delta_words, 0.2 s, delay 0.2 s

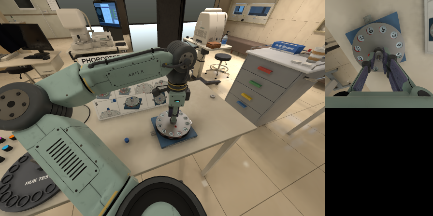R 49 349 315, 0 100 0, 1 0 100, 19. Base. Camera 434, 0 69 72, 100 0 0

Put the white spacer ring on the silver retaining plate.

R down 4 tipaway 0 close 9 B500500500
